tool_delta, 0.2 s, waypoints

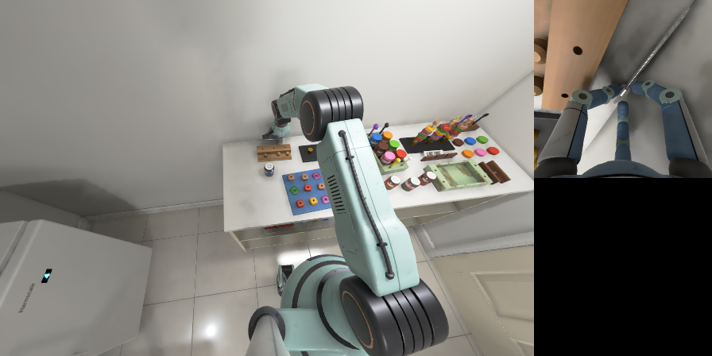R 66 708 641, 2 96 27, -11 -26 96, 23, tips 0 -13 147, 20 12 147, -19 11 147. Base. Camera 731, 0 87 49, 100 0 0

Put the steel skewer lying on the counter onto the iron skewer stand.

R500499503499500499501t500500500i501500500m500500500 B500500500
